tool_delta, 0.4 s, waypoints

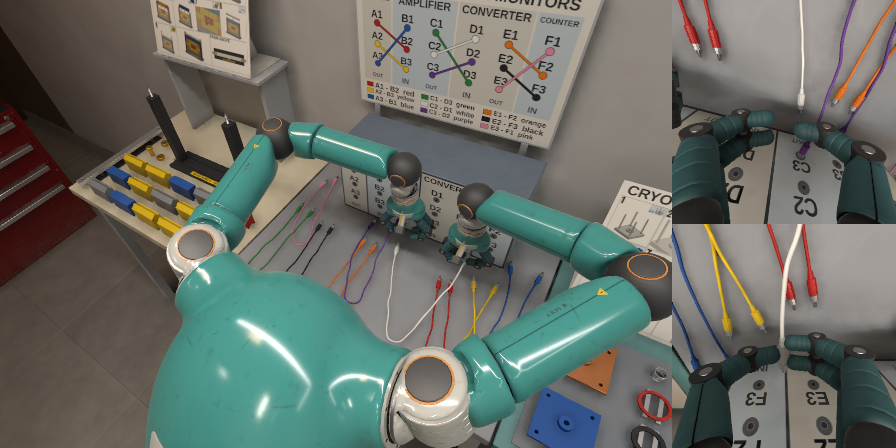R 231 804 579, 6 99 11, -86 -1 51, 4, tips 0 -12 128, 12 8 130, -12 10 130. L 103 781 659, 7 99 10, -94 3 34, 18, tips 0 18 130, 12 -17 131, -12 -17 131. Base. Camera 868, -7 74 67, 100 10 0

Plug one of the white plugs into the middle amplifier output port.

R500497500501500500496t500509495i500492496m500492496 L501497500500500500501t500500500i500500500m500500500 B500500500
